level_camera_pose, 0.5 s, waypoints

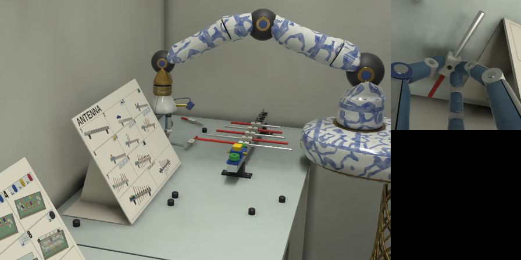R -97 658 1795, -2 100 -9, -42 -9 -90, 9, tips 0 -25 146, 5 4 146, -5 4 146. Base. Camera 713, 1 33 94, 100 -2 0
R476664699498600491458491410009t500500500i500500500m500500500 B500500500

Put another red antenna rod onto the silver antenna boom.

R499652713500600496402499479009t500516493i482489487m518489486
